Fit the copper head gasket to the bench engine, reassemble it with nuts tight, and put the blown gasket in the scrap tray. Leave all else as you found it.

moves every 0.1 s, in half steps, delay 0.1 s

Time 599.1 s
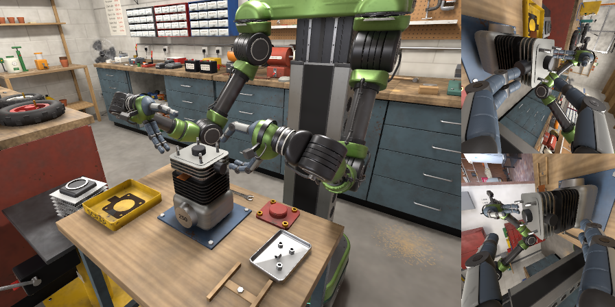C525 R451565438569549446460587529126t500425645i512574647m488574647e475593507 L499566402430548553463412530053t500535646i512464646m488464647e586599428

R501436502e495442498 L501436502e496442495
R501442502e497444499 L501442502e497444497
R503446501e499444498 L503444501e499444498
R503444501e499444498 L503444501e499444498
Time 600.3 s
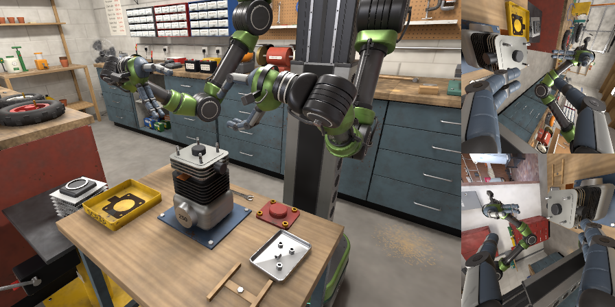C525 R451536438568549446460587529126t500425645i512574647m488574647e474566507 L499537402430548553463412530053t500535646i512464646m488464647e586572427

R503442501e499442498 L503442501e499442498
R503442501e499442498 L503442501e499442498
R503440501e497442497 L503440501e497442497
R503442501e497442497 L503442501e497442497
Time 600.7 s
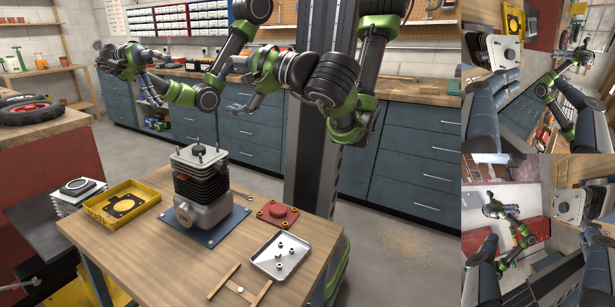C525 R451527438568549446460587529126t500425645i512574647m488574647e474557507 L499528402430548553463412530053t500535646i512464646m488464647e586563427

R503444501e499444498 L503444501e499444498
R503442501e499444498 L503444501e498444496
R503444501e499444498 L503446501e499444498
R503442501e497442499 L503444501e498444496
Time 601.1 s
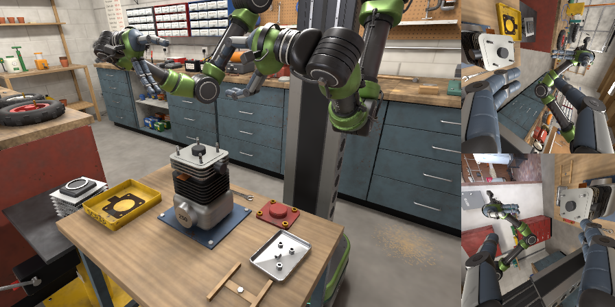C525 R451518438568549446460587529126t500425645i512574647m488574647e474548507 L499519402430548553463412530053t500535646i512464646m488464647e586554427

R503446501e499444498 L503446501e499444498
R503446501e499444498 L503444503e499444498
R503446501e499444498 L503444503e499444498
R503444501e499444498 L503444501e499444498
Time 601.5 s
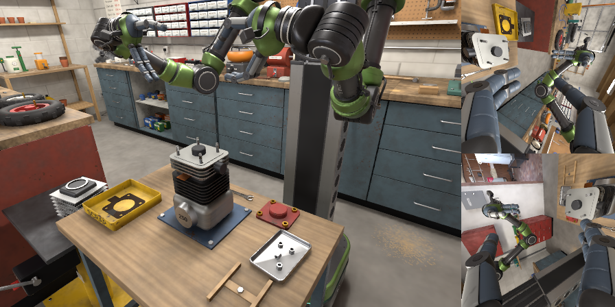C525 R451509438568549446460587529126t500425645i512574647m488574647e474539507 L499510402430548553463412530053t500535646i512464646m488464647e586545427

R503442501e497444499 L503444501e497442497
R503444501e499444498 L503446501e498444496
R503444501e499444498 L503446501e498444496
R503444501e499444498 L503444501e498444496
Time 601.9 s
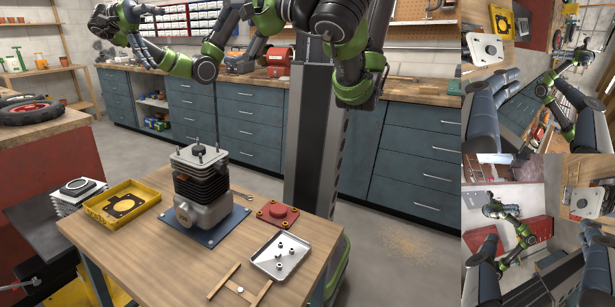C525 R451500438568549446460587529126t500425645i512574647m488574647e474530507 L499501402430548553463412530053t500535646i512464646m488464647e586536427

R503444501e499444498 L503444501e498444496
R503444501e499444498 L503442501e498444496
R503446501e499444498 L503446501e499444498
R503450501e502446499 L503450501e500444500
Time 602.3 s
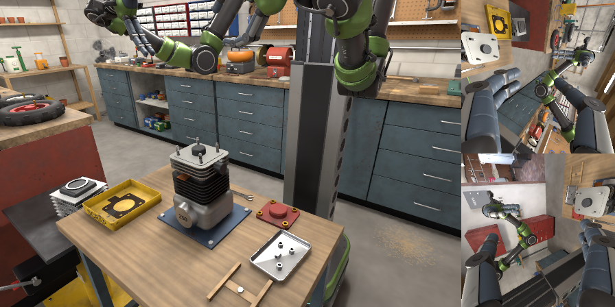C525 R451492438568549446460587529126t500425645i512574647m488574647e474521507 L499493402430548553463412530053t500535646i512464646m488464647e586527427

R504458500e503448501 L503458503e502448504
R504466500e503458501 L503466503e501458502
R505476502e502472499 L503476503e500470500
R503486503
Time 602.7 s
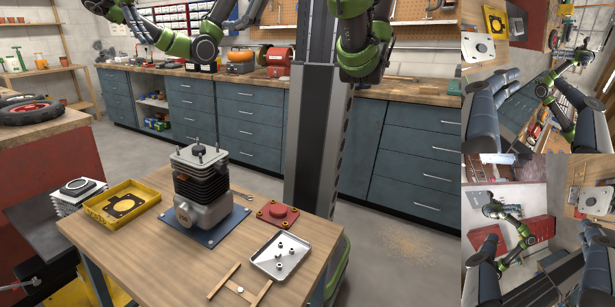C525 R451485438568549446460587529126t500425645i512574647m488574647e475513507 L499485402430548553463412530053t500535646i512464646m488464647e586519428

hold
hold
R530496494508514508500t500503500i500498500m500497500 L519510488495496493500
R562502487515528515500t500511500i500489500m500489500 L537526476488490488500
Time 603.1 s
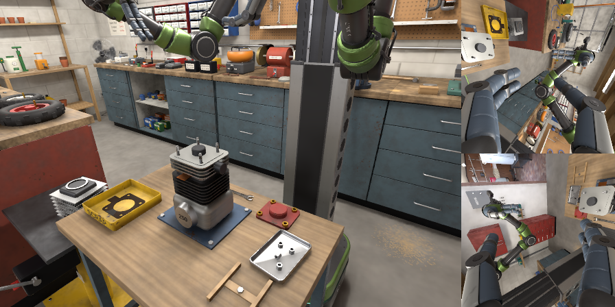C525 R451483438568549446460587529126t500425645i512574647m488574647e475511507 L499484402430548553463412530053t500535646i512464646m488464647e586517428

R597520479523538523500t500512500i500489500m500488500 L564544460482484477500
R617540475527538528500t500511499i500490499m500489499 L579558452479480472500
R617564473529530527500t500511500i500490500m500489500 L589566443480476467500
R606586473527520523500t500512500i500489500m500488500 L589572439479476465500
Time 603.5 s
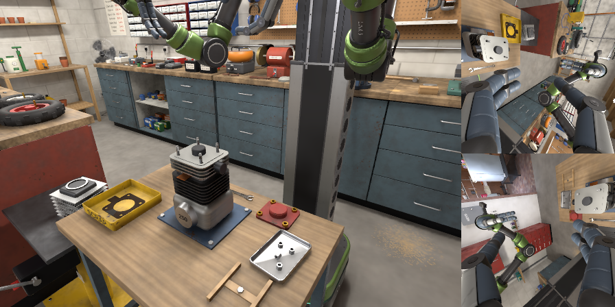C525 R463486435553562442458579545107t500437646i512562647m488561647e486518510 L506490397432558544452419533053t500535646i512464646m488464647e590519429

R588604476524510520500t500512500i500489500m500488500 L587572438480474463500
R576616479522500517500t500511500i500489500m500489500 L585572438479476461500
R568620482520494516500t500505500i500496500m500495500 L586572440481474460500
R567622485519492514500t500504500i500496500m500496500 L586572440483476459500
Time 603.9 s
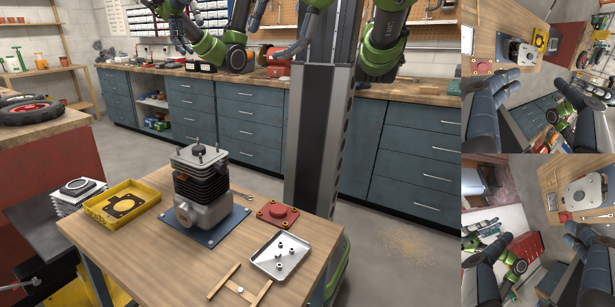C525 R478502431539576448453565559079t500452646i512549647m488547647e502524514 L521503386440575527433434533053t500535646i512464646m488464647e596520430

R567622485520492516500i500499500m500498500 L588572441485474459500
R569624484520492516500t500508500i500494500m500494500 L587572440485474459500
R568624482518492516500t500502500i500499500m500499500 L586572440487474460500
R567624483518492516500t500507499i500494499m500494499 L585574438489474459500
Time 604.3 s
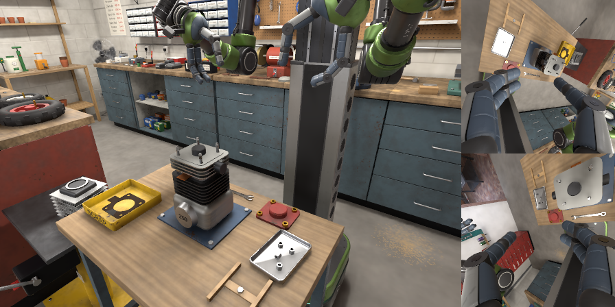C525 R489523428535584458445554564070t500457646i512545647m488543647e512526519 L535515376456589513415454527053t500535646i512464646m488464647e599521432

R565624484518492516500t500497500i500499500m500501500 L583574439491476458500
R565624484518490516500m500502500 L583574439491474458500
R567624483518490516500i500502500 L582572442493476457500
R567624483518492516500i500501500 L580570443494476459500
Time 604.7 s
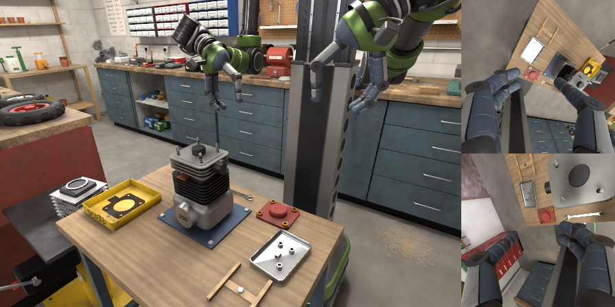C525 R500544425528591469437542566067t500458646i512542647m488541646e518527523 L549528365476597504404476516053t500535646i512464646m488464647e601522432

R567624483518492516500 L569558452496480465500
R567624483516492517500 L554544462497484473500
R567624483516492517500 L532526478499490483500
R567624483516492517500
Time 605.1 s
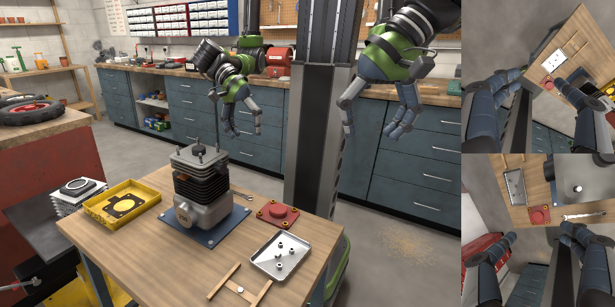C525 R510564422521596480431529566070t500456646i512543647m488542646e520527524 L562538357496600500400496504053t500535646i512464646m488464647e602521431

R567624485516492517500 L504502498498498496500
R567624485516492517500 L501498502
R567624485514492518500
R567624483513492516500
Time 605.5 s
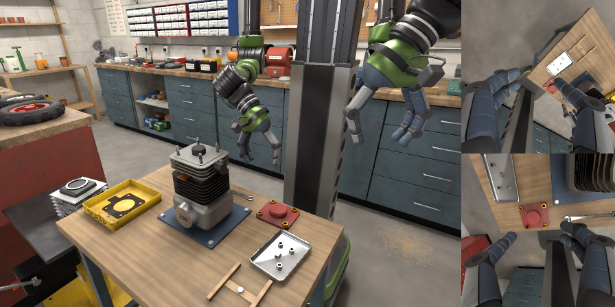C525 R521585419512599490425515565070t500456646i512543647m488543646e521527521 L564540355500600500400500502053t500535646i512464646m488464647e602521430

R563620484513492516500
R555614486512494514500
R538598493508496510500
R521578498
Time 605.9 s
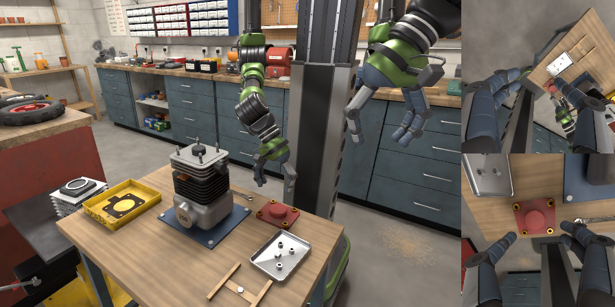C525 R531605417502600499422503562070t500456646i512543647m488543646e522526512 L564540355500600500400500502053t500535646i512464646m488464647e602521430

R507548501501498502500
hold
hold
hold
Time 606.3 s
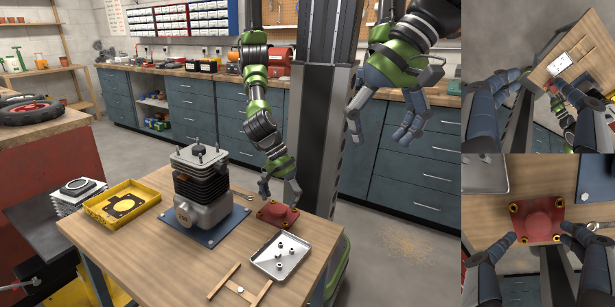C525 R534616416500600501421499561070t500456646i512543647m488543646e522524506 L564540355500600500400500502053t500535646i512464646m488464647e602521430

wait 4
R499500503 L498498505
hold
hold
hold
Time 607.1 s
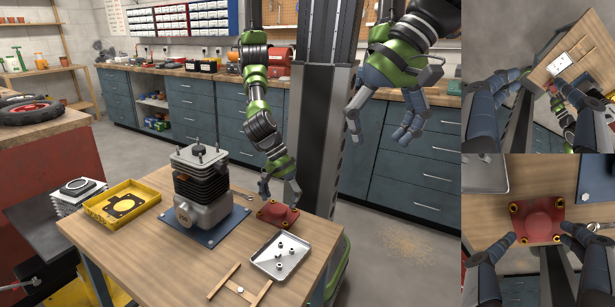C525 R534616416500600501421500561070t500456646i512543647m488543646e522524506 L564540355500600500400500502053t500535646i512464646m488464647e602521430

L499498503
hold
R499500503
R499512503
R502526504
R502534504
R502534504
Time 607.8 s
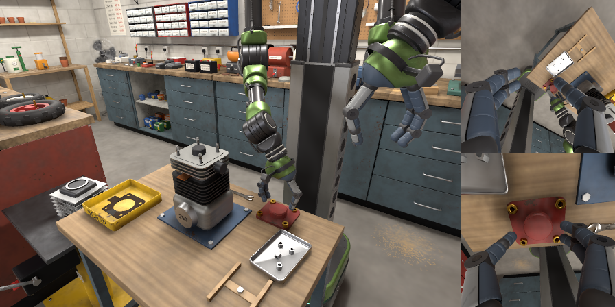C525 R534618416500600501421500561070t500456646i512543647m488543646e522524505 L564540355500600500400500502053t500535646i512464646m488464647e601521430

R499532503
R499528503
R499518503
hold
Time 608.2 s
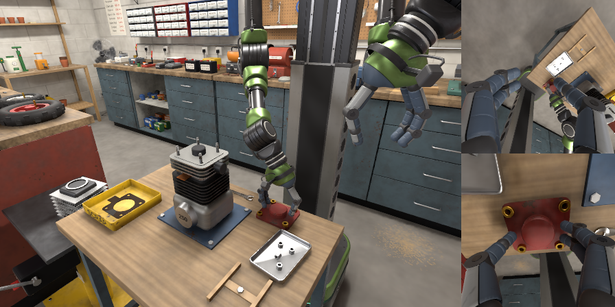C525 R534623416500600501421500561070t500456646i512543647m488543646e522523501 L564540355500600500400500502053t500535646i512464646m488464647e601521430

hold
hold
R501500502498500501500t500504500i500496500m500496500
Rt500505500i500495500m500495500
Rt500505500i500495500m500495500
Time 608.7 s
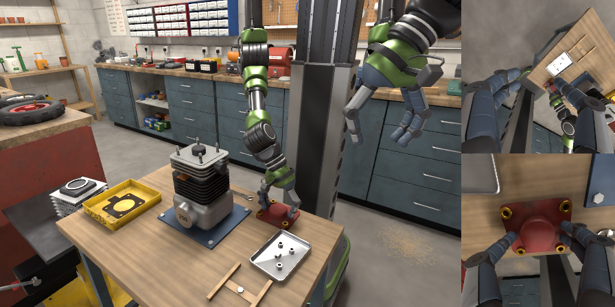C525 R534625416500600500421500561069t500457646i512542647m488542646e522523500 L564540355500600500400500502053t500535646i512464646m488464647e602521430

Rt500505500i500495500m500495500
R501498502t500505500i500495500m500495500
Rt500505500i500495500m500495500
Rt500505500i500495500m500495500
